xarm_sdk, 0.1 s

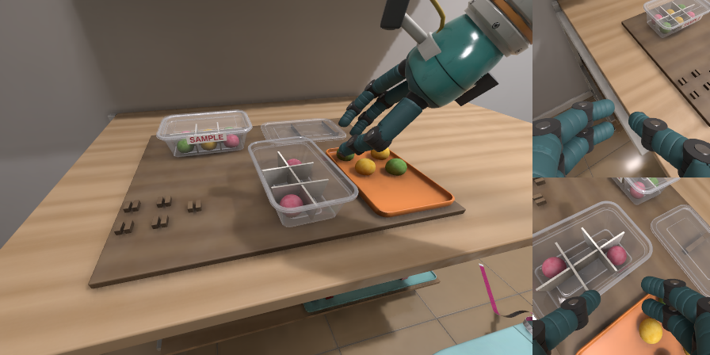R 432 -203 102, 47 37 -80, 80 -57 20, 37, tips 0 -28 146, 12 26 146, -12 26 147. L 433 301 172, 54 -37 -75, -57 -82 -1, 12, tips 0 15 146, 12 -14 147, -12 -14 147. Base. Head -14 36. Camera 192 -22 231, 78 -20 -59, -25 -97 0
right.set_servo_cartesian([432.2, -203.0, 102.0, 166.1, -34.4, 62.4])
right.set_gripper_position(249)
right.move_thumb(0.0, -27.7, 145.5)
right.move_index(11.5, 26.1, 146.3)
right.move_middle(-11.5, 26.4, 146.7)
left.set_servo_cartesian([432.9, 301.4, 171.6, -179.2, -41.1, -35.2])
left.set_gripper_position(84)
left.move_thumb(0.0, 15.4, 145.5)
left.move_index(11.5, -14.3, 146.6)
left.move_middle(-11.5, -14.0, 146.8)
base.move(0.0, 0.0, 0.0)
head.move(-14.3, 36.1)

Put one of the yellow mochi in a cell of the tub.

right.set_servo_cartesian([448.2, -243.1, 97.9, 165.5, -34.5, 59.4])
right.set_gripper_position(252)
right.move_thumb(0.0, -27.8, 145.5)
right.move_index(11.5, 26.8, 147.1)
right.move_middle(-11.5, 26.6, 146.7)
left.set_servo_cartesian([432.9, 301.6, 171.6, -179.2, -41.1, -35.2])
left.move_thumb(0.0, 14.7, 145.6)
left.move_index(11.5, -13.6, 146.7)
left.move_middle(-11.5, -13.2, 146.7)
base.move(-0.2, 0.0, 0.0)
head.move(-14.3, 35.9)
